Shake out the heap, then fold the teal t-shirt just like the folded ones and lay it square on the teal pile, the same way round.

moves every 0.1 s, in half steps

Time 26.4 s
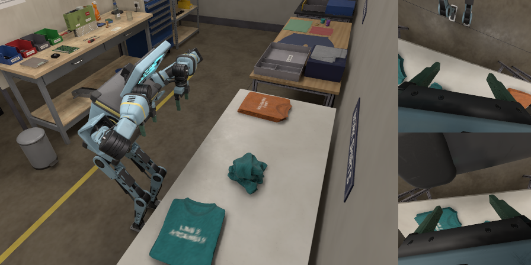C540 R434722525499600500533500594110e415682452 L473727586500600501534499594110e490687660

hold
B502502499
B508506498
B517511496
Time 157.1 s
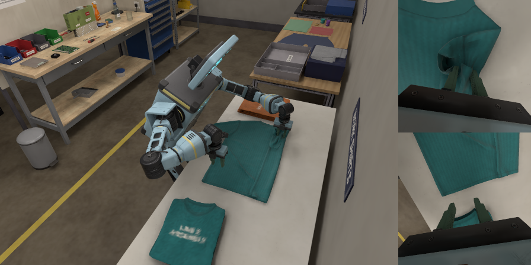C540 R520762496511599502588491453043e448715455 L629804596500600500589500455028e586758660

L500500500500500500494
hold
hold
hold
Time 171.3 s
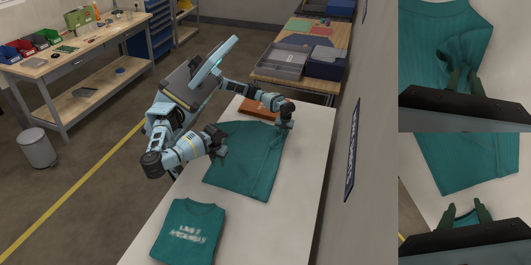C540 R520762496511599502588491453043e448715455 L631802595500600500589500455016e588754659

hold
hold
hold
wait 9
L503508500
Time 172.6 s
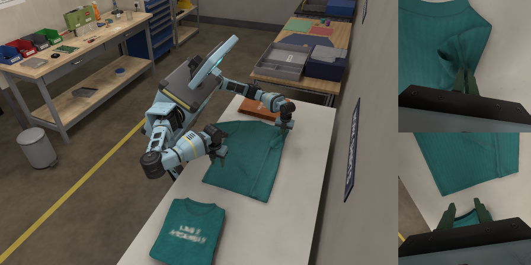C540 R520762496511599502588491453043e448715455 L631802595500600500589500455005e588754659

L504514501501500498513
L504514498
L504510498500500500517
L504506498
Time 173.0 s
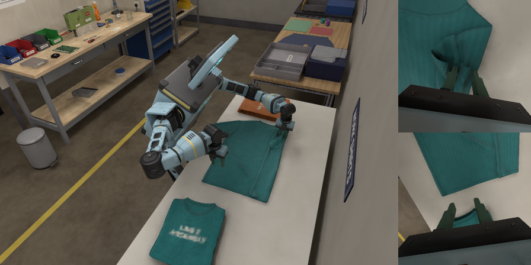C540 R520762496511599502588491453043e448715455 L632804595500600500589500455032e587754658

L503504500500500500514
L501502498
L501502498500500500509
hold
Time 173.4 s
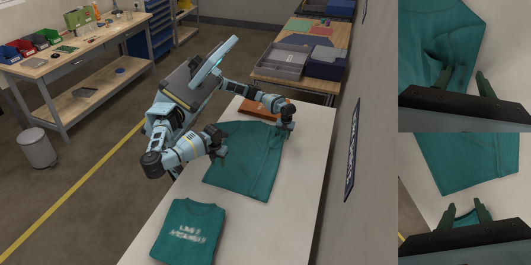C540 R520762496511599502588491453043e448715455 L632805595500600500589500455054e587754657

L500498500
L500488500
L500476500
L498460506
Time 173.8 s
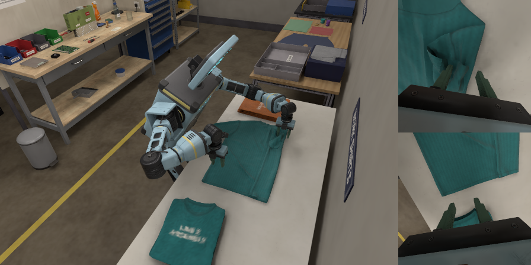C540 R520762496511599502588491453043e448715455 L632801595500600500589500455054e588753658

L494448515
L489440526
L485436536
L483440539e504470544
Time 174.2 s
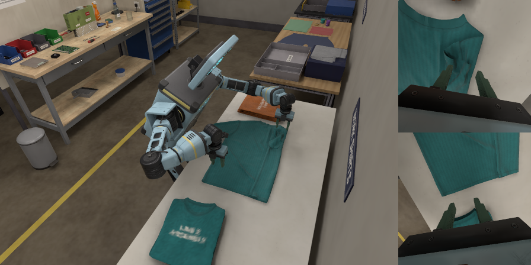C540 R520762496511599502588491453043e448715455 L630787601501600500589499455054e589749664

L482454533e504464544
L488474521e502474528
L495492507
hold
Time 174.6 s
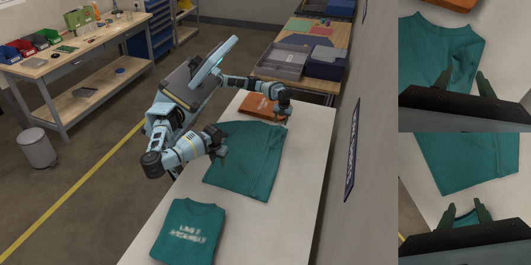C540 R520762496511599502588491453043e448715455 L628783605500600500589500455054e589744670

hold
L503506500500500500496
L506514502500500500484
L512528504
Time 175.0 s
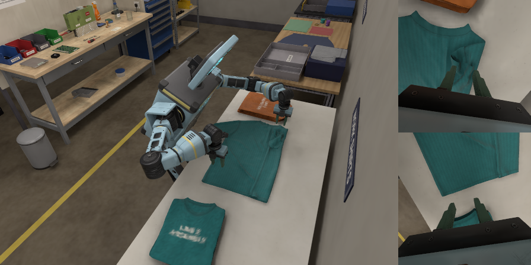C540 R520762496511599502588491453043e448715455 L629785605500600500590500455038e589745670

L518538505500500500488
L520544507
L518544505500500500488
L518542505
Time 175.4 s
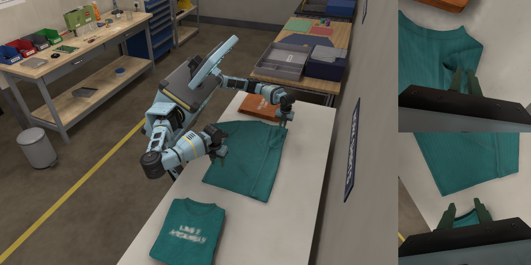C540 R520762496511599502588491453043e448715455 L633794606500600500590500455014e588748669

L518540505500500500496
L514532505
L509518504
L504508501
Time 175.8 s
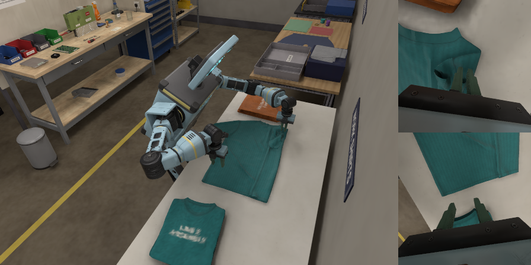C540 R520762496511599502588491453043e448715455 L635800607500600500589500455010e588750668

hold
L500500500
hold
L500500500
L500504500
L500510500
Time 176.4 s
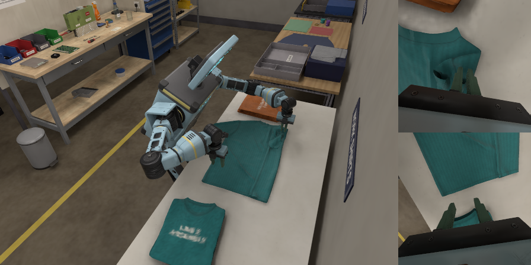C540 R520762496511599502588491453043e448715455 L635801607500600500589500455010e588750668

L500512500
L500512500
L500512500
L500512500
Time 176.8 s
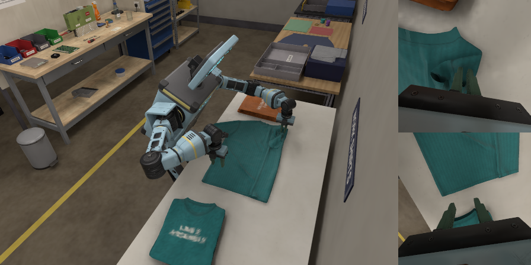C540 R520762496511599502588491453043e448715455 L635804607500600500589500455010e587751667

L500512500
L500512500
L500510500
L500512500
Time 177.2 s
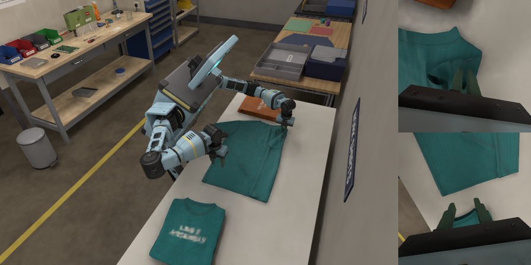C540 R520762496511599502588491453043e448715455 L635805607500600500589500455010e587752667

L500500500
hold
hold
hold
hold
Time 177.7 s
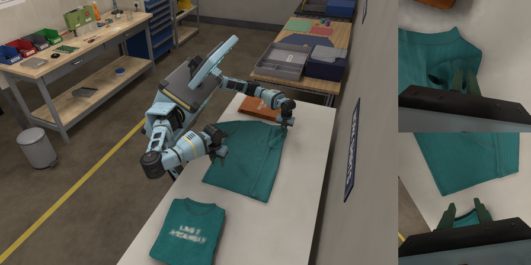C540 R520762496511599502588491453043e448715455 L635805607500600500589500455010e587752667

hold
L504502498
L506502495
L509502494
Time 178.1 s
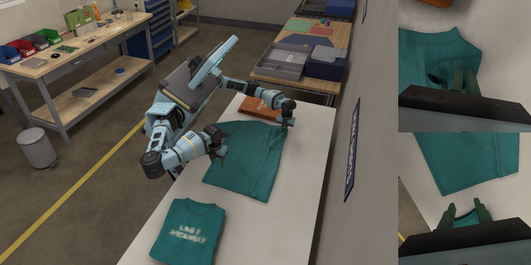C540 R520762496511599502588491453043e448715455 L636805606500600500589500455010e587752666

L513502495
L513502495
L511502495
hold
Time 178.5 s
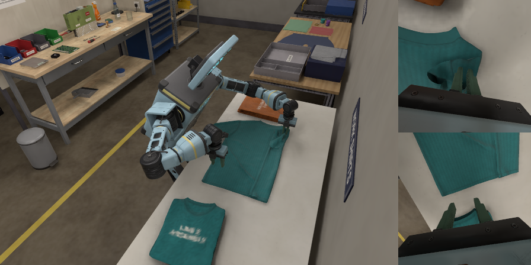C540 R520762496511599502588491453043e448715455 L638805605500600500589500455010e588751664

L504500498
L503486500
L500470500
L495456504
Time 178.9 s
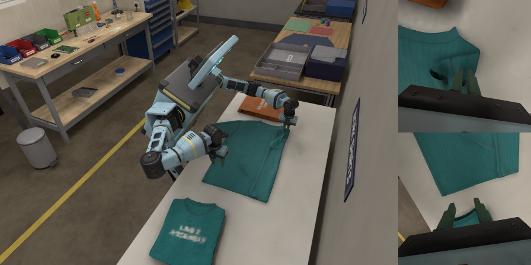C540 R520762496511599502588491453043e448715455 L639801605500600500589500455010e588750664

L489450505
L485458504500498500500
L481470503500496500505
L468464504500492500500
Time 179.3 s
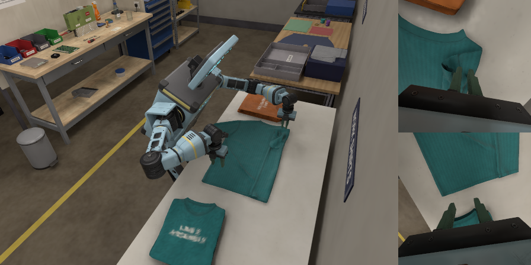C540 R520762496511599502588491453043e448715455 L636793606500600500590500457014e589748667

L452450506500488500506
L440438509500486500500e497476539
L427438510499484502505e501456544
L422444511499482502500e500446546
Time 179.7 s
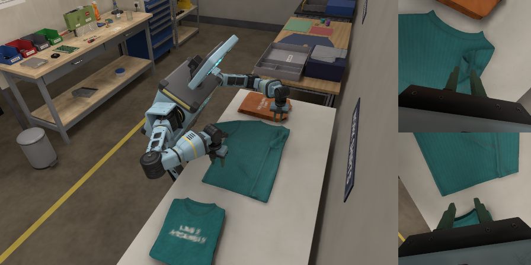C540 R520762496511599502588491453043e448715455 L621779608501600500595499468025e588742675

L420456510500482503505e496458541
L419468512500482503500e494464537
L418482513500482503503e490478535
L416492512499480502500e488490531
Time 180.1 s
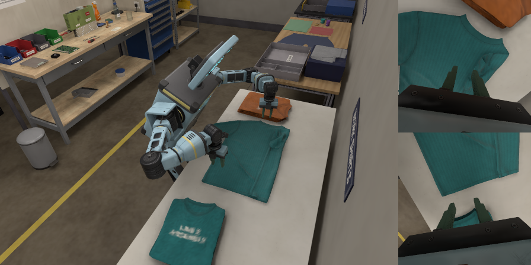C540 R520762496511599502588491453043e448715455 L605773610501600500598499480033e587735684

L412498512500476500503
L409502512502474501500
L409502512500476503503
L414502511500478503500
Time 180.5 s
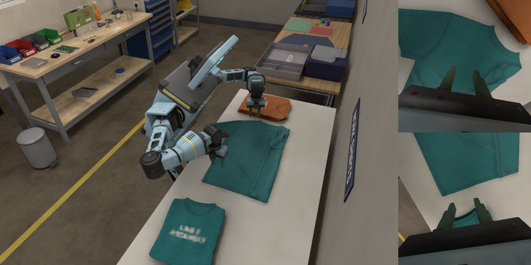C540 R520762496511599502588491453043e448715455 L583773613501600500600499500039e584735689

L427502510499480502500
L448500508499486502500
L468500504500492503500
L484502501
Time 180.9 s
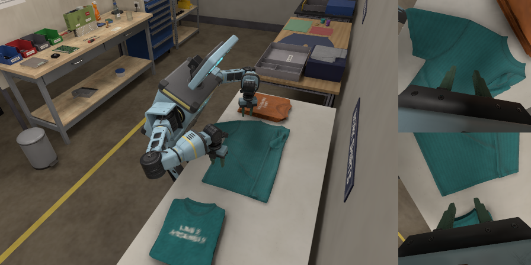C540 R520762496511599502588491453043e448715455 L573773615500600500600500509039e584735690

hold
L500500500500500500500
hold
B499500500
B491500500
B477500500
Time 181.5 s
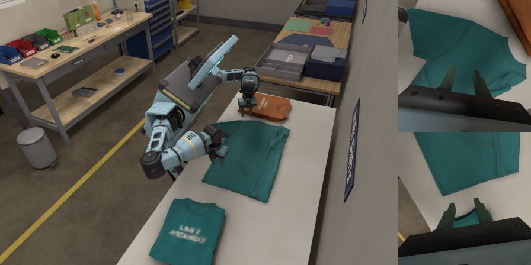C540 R520762496511599502588491453043e447715456 L573773615500600500600500510039e583735690

B462500500
B451500500
B447500500
B451500500
